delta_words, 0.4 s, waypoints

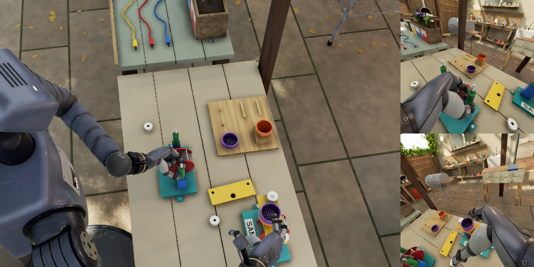R 164 1100 393, -25 64 72, 94 0 33, 96, tips 15 -12 123, 21 106 124, 4 106 125, -13 107 122, -28 104 102. L -35 1280 636, 63 74 -23, -35 0 -94, 14, tips 16 -26 124, 16 -67 125, 7 -43 72, -10 -40 63, -22 -40 56. Base. Camera 1403, 2 86 52, 100 -2 0

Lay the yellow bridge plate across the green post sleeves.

R right 0 L left 31 up 56 away 12 open 5t500503500i500497501m500500502r500500502l500500502 B500500500
